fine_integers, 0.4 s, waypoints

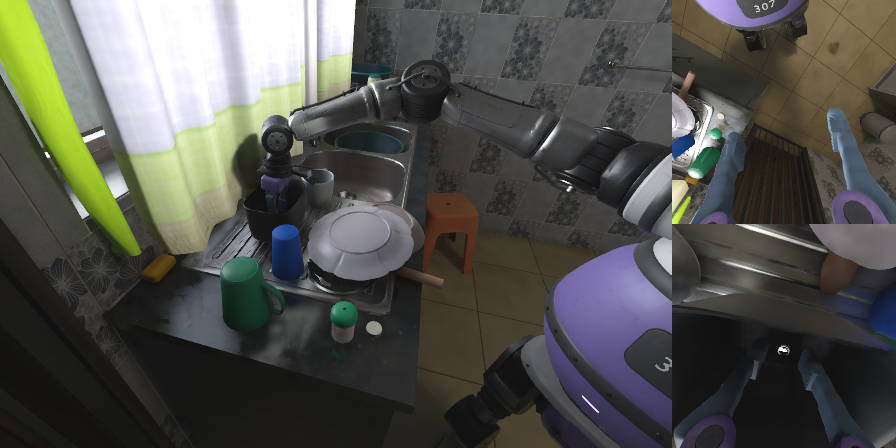R 482 -693 51, 5 -5 -100, 72 69 0, 40. L 377 -8 355, 0 0 -100, 0 100 0, 100. Camera 693 -64 510, -42 -68 -60, -87 50 4
48213,-69312,5060,12028,28298,-434,3962,37688,-800,35509,29,-31415,19,10000

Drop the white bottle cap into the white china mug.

48174,-69313,5513,12021,28292,-439,4112,37683,-784,35503,29,-31414,20,10000
